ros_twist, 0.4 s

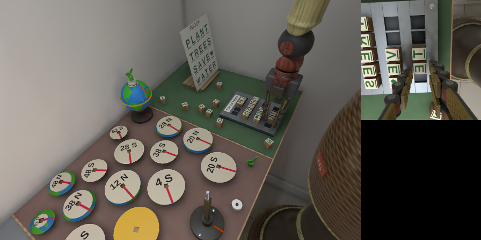R 284 -230 45, 0 0 -100, -93 37 0, 28. Base. Camera 438 338 602, 21 -66 -72, -97 -21 -8

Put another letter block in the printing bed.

twist: {linear: {x: 0.001, y: 0.030, z: 0.047}, angular: {x: 0.00, y: 0.00, z: -0.11}}
gripper: {position: 0.028}
cmd_vel: {linear: {x: 0.000, y: 0.000}, angular: {z: 0.000}}
